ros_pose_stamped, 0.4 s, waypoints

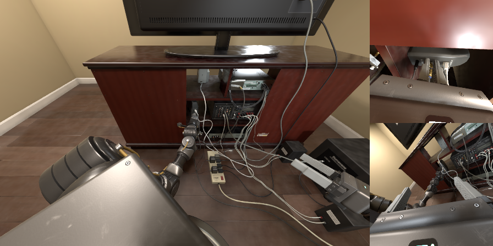R 493 -47 489, 25 97 -7, 87 -25 -43, 110. L 667 513 254, 81 57 -11, 22 -12 97, 11. Head 45 41. Camera 110 59 812, 53 53 -66, 70 -71 0
right_pose: {position: {x: 0.4930, y: -0.0475, z: 0.4886}, orientation: {x: -0.663, y: -0.309, z: -0.431, w: 0.528}}
right_gripper: {position: 0.1100}
left_pose: {position: {x: 0.6667, y: 0.5134, z: 0.2541}, orientation: {x: 0.415, y: 0.620, z: 0.621, w: 0.240}}
left_gripper: {position: 0.0112}
head: {pan: 0.780, tilt: 0.722}

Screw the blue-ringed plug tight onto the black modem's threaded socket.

right_pose: {position: {x: 0.4931, y: -0.0476, z: 0.4885}, orientation: {x: -0.663, y: -0.309, z: -0.431, w: 0.528}}
left_pose: {position: {x: 0.6670, y: 0.5134, z: 0.2543}, orientation: {x: 0.419, y: 0.616, z: 0.624, w: 0.237}}
left_gripper: {position: 0.0262}
head: {pan: 0.782, tilt: 0.721}
